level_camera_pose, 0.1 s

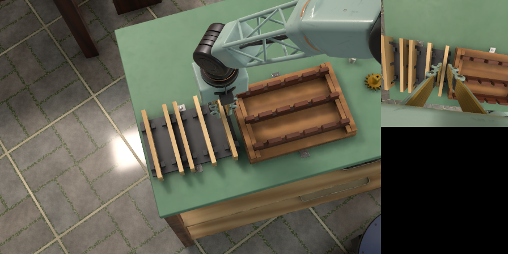R -5 1293 518, 2 100 0, 96 -2 27, 19. Camera 2228, -7 94 34, 100 7 0
R499823380502600500596498527019

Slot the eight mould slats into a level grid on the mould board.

R499824379500600500597500526019
